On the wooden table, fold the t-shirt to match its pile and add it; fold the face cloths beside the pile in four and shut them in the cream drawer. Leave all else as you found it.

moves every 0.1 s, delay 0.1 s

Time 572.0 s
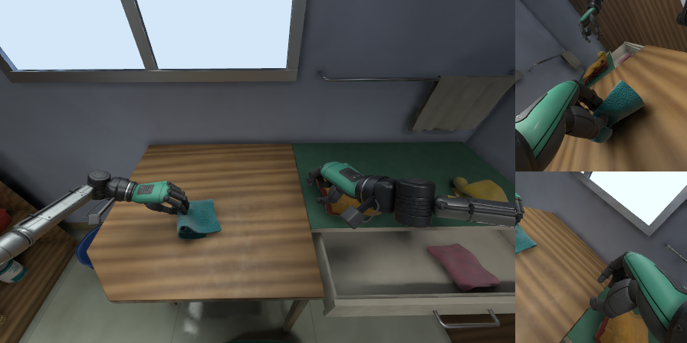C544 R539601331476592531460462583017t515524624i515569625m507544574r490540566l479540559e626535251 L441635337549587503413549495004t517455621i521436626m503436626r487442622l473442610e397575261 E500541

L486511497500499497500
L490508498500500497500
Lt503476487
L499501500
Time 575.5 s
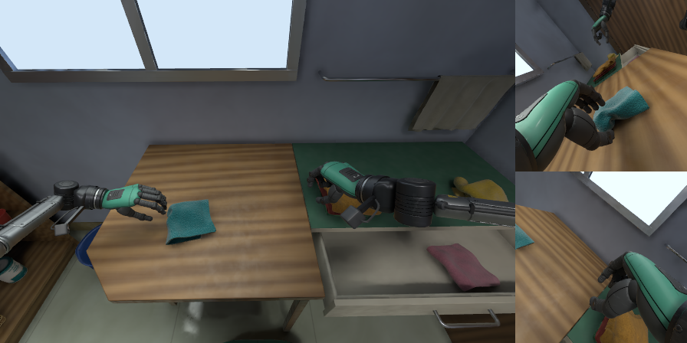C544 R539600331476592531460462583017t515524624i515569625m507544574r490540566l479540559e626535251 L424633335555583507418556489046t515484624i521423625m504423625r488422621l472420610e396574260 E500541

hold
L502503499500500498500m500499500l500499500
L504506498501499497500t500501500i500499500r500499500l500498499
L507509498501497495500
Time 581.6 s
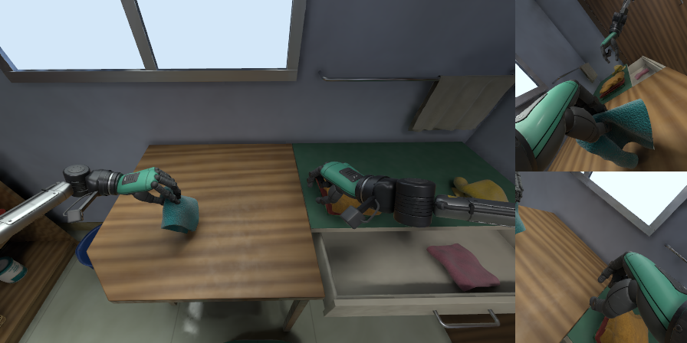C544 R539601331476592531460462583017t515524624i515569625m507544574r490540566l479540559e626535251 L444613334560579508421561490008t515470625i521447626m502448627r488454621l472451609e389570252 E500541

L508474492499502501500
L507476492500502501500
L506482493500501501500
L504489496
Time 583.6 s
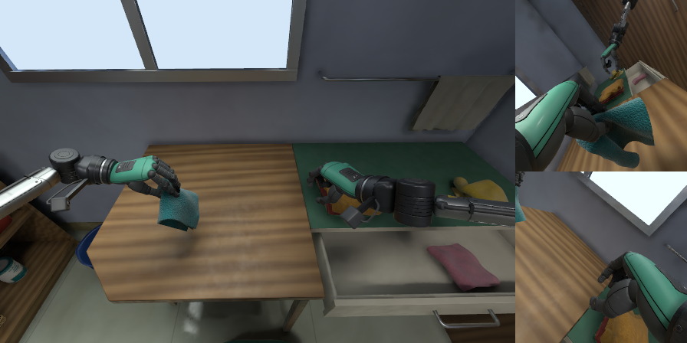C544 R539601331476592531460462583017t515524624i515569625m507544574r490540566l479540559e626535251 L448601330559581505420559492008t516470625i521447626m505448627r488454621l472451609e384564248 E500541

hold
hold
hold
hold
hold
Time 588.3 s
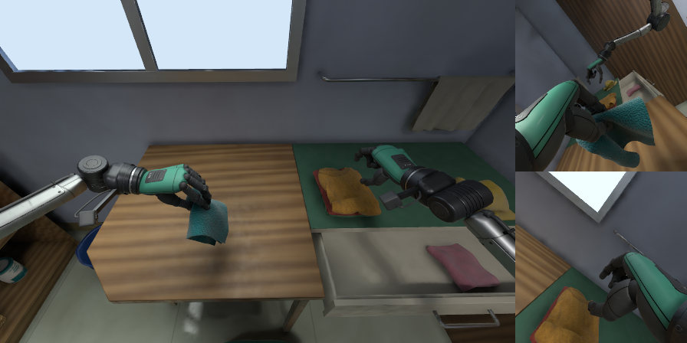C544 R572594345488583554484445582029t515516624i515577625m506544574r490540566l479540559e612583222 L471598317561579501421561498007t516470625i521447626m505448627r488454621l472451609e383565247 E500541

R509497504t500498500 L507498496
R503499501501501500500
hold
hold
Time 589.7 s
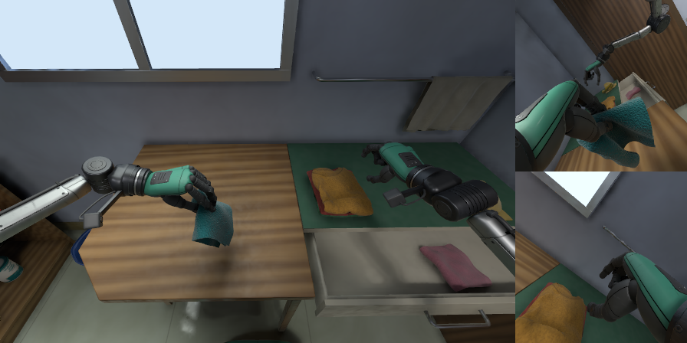C544 R576593347491582557486443581032t515514624i515579625m506544574r490540566l479540559e611584221 L474597316561579501421561498007t516470625i521447626m505448627r488454621l472451609e384565247 E500541

B498456501
B498452501
B498448501
B498445501
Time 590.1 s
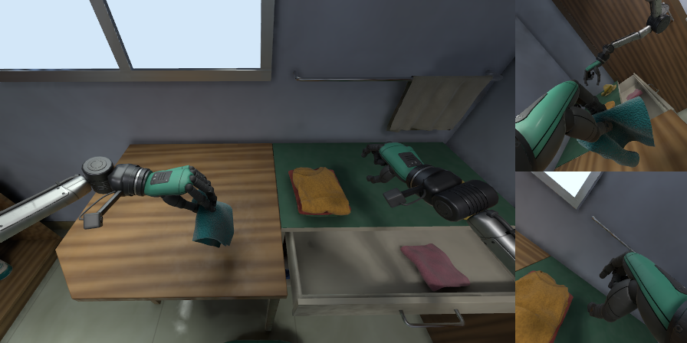C544 R576593347491582557487443581032t515514624i515579625m506544574r490540566l479540559e611584221 L474597316561579501421561498007t516470625i521447626m505448627r488454621l472451609e384565247 E500541

B498443501
B498442502
B498442502
B498443501
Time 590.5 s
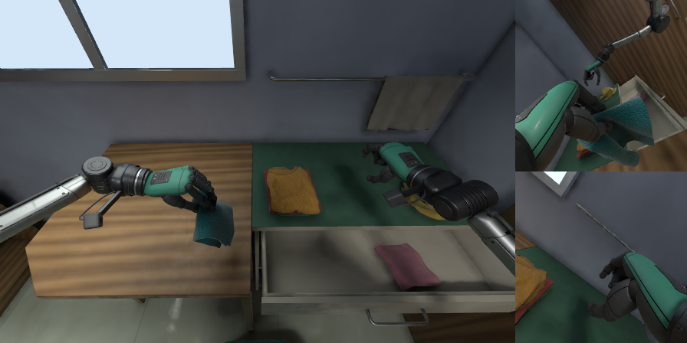C544 R576593347491582557487443581032t515514624i515579625m506544574r490540566l479540559e611584221 L474597316561579501421561498007t516470625i521447626m505448627r488454621l472451609e384565247 E500541

B498445501
B498447501
B499450501
L499500500 B499455501
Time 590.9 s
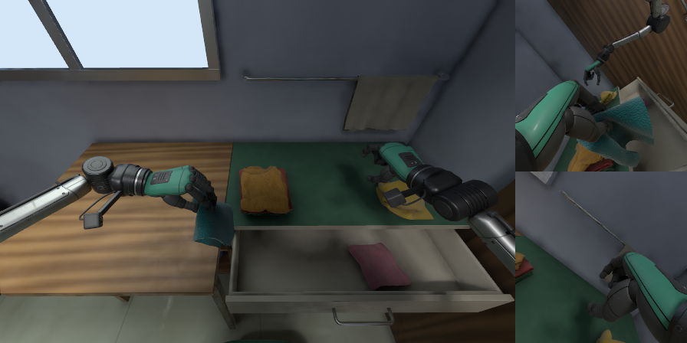C544 R576593347491582557487443581032t515514624i515579625m506544574r490540566l479540559e611584221 L474597316561579501421561498007t516470625i521447626m505448627r488454621l472451609e384565247 E500541

B499460501
B499466501
B499472501
B499478501
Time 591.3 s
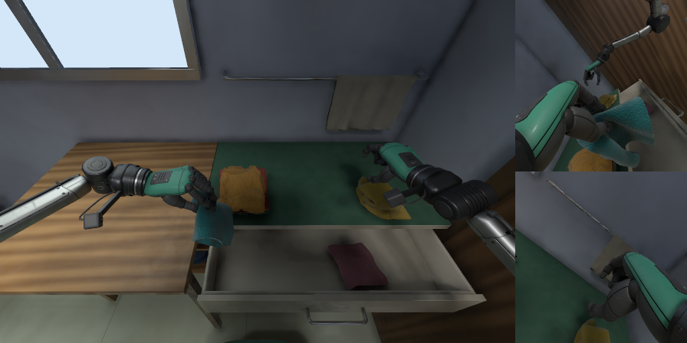C544 R576593347490582557487442581032t515514624i515579625m506544574r490540566l479540559e610584221 L474597316561579501421561498007t516470625i521447626m505448627r488454621l472451609e383565247 E500541

B499485500
B500493500
hold
hold
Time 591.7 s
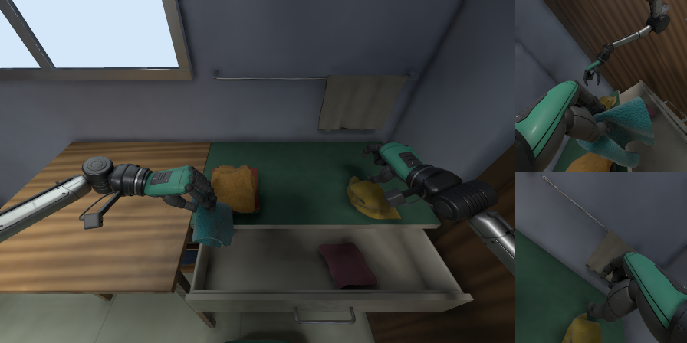C544 R576593347490582557487442581032t515514624i515579625m506544574r490540566l479540559e610584221 L473597316561579501421561498007t516470625i521447626m505448627r488454621l472451609e383565247 E500541

hold
hold
hold
hold
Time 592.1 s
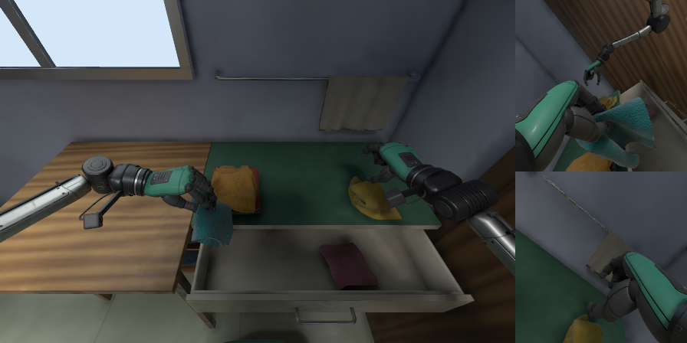C544 R576593347491582557487443581032t515514624i515579625m506544574r490540566l479540559e611584221 L474597316561579501421561498007t516470625i521447626m505448627r488454621l472451609e384565247 E500541

hold
hold
hold
hold
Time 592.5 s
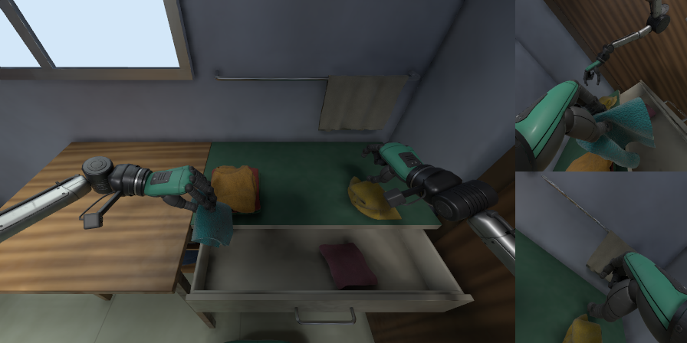C544 R576593347491582557487443581032t515514624i515579625m506544574r490540566l479540559e611584221 L474597316561579501421561498007t516470625i521447626m505448627r488454621l472451609e384565247 E500541

R500501500 L501500500
R500506500e499507500 L500506500e505518497
R500515500e498516500 L500515500e510539493
R500524500499500500500e498523500 L500524499499500500500e513550492
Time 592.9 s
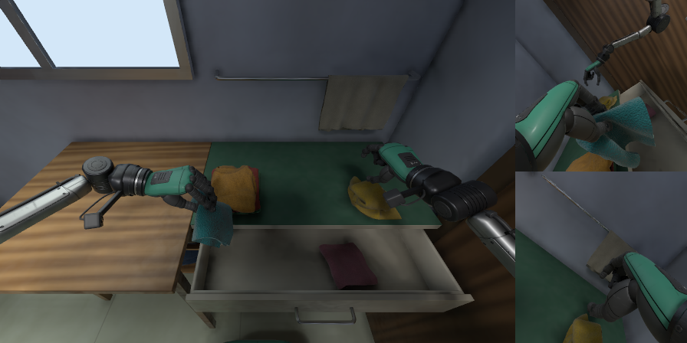C545 R576594347491582557487442581032t515514624i515579625m506544574r490540566l479540559e611584221 L474597316561579501421561499007t516470625i521447626m505448627r488454621l472451609e385567246 E500541

R500526501e497525500 L500526500e514550493
R500524500e497524499 L500525501e514545495
R500520500e498522499 L500521500e512540496
R500518500e499522500 L500518499e512538497
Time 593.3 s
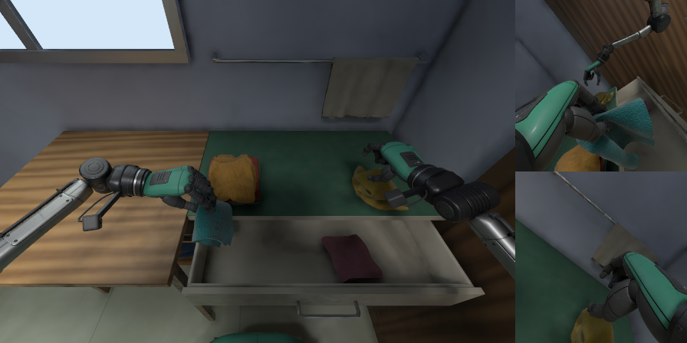C546 R576595344491582556486443581032t515514624i515579625m506544574r490540566l479540559e609584218 L474598312561579501421561498007t516470625i521447626m505448627r488454621l472451609e391578240 E500541

R500513499e500521501 L500513499e512537498
R500505499501500500500e500515500 Le512529499
R500498500 L500499500
hold
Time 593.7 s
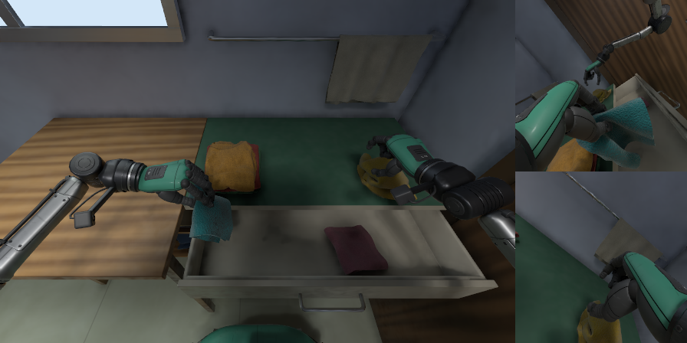C548 R576591340491582556487443581032t515514624i515579625m506544574r490540566l479540559e609583214 L474595309561579501421561498007t516470625i521447626m505448627r488454621l472451609e396584235 E500541

hold
hold
hold
hold
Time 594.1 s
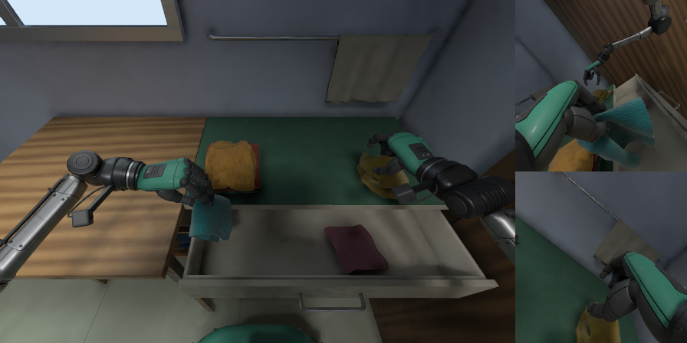C548 R576590340491582557486442581032t515514624i515579625m506544574r490540566l479540559e609583215 L474594309561579501421561498007t516470625i521447626m505448627r488454621l472451609e396584235 E500541

hold
hold
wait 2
L507501500
L515501499
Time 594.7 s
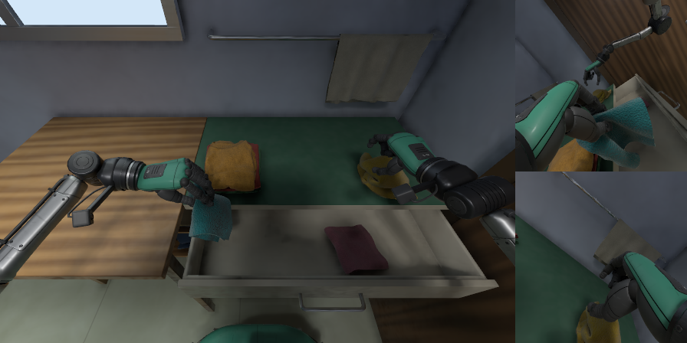C548 R576591340491582557486442581032t515514624i515579625m506544574r490540566l479540559e609583214 L474594309561579501421561498007t516470625i521447626m505448627r488454621l472451609e396584235 E500541

L522502499
L526503499
L528503499
L527503499501500500500
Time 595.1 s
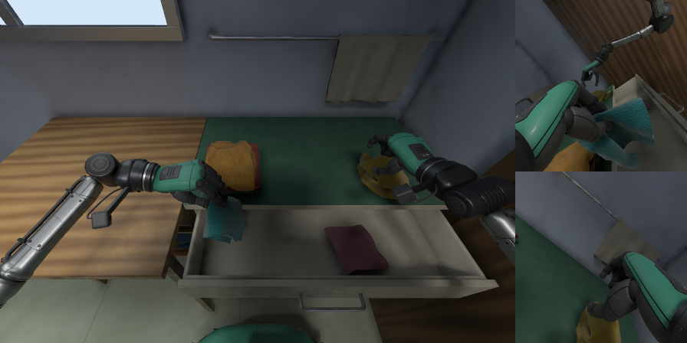C548 R576591340491582557486442581032t515514624i515579625m506544574r490540566l479540559e609583214 L482595309561579500421561498007t516470625i521447626m505448627r488454621l472451609e399587237 E500541

L527504499
L527505499500501500500
L527506499
L526505499
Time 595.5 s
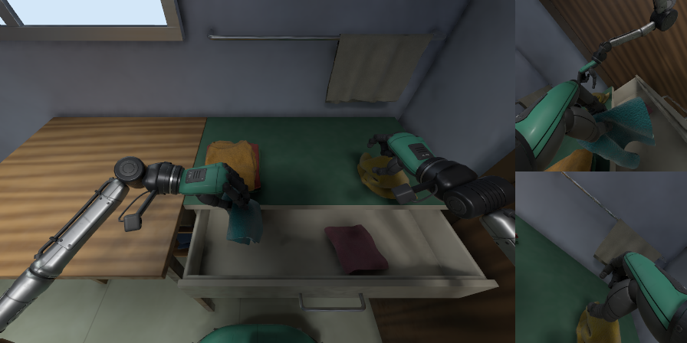C548 R576591340491582557486442581032t515514624i515579625m506544574r490540566l479540559e609583214 L494597308561579500421561499007t516470625i521447626m505448627r488454621l472451609e405590241 E500541

L526505499
L526506499
L526507499501500499500
L526507500
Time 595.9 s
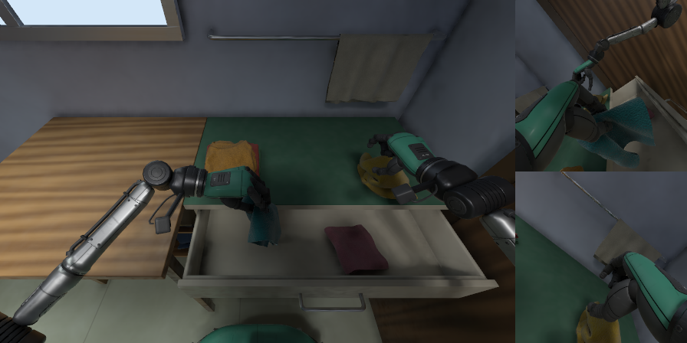C548 R576591340491582557486442581032t515514624i515579625m506544574r490540566l479540559e609583214 L506600308561579500421561499007t516470625i521447626m505448627r488454621l472451609e411593244 E500541

L527507500500500499500
L527507500500500499500
L526508500500500499500
L526509500
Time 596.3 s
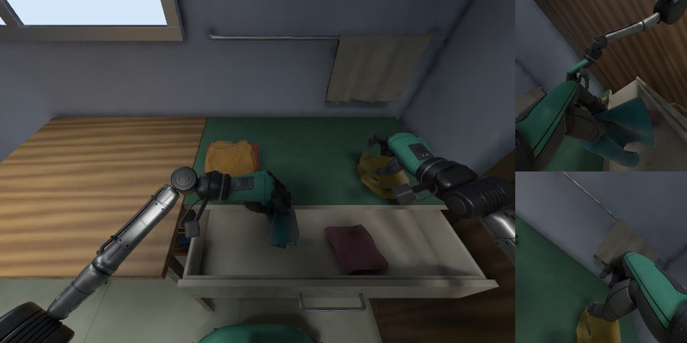C548 R576591340491582557486442581032t515514624i515579625m506544574r490540566l479540559e609583214 L518603308562578500422562500007t516470625i521447626m505448627r488454621l472451609e418596247 E500541

L527509500500500498500
L527510500
L526511499501499498500
L525512499
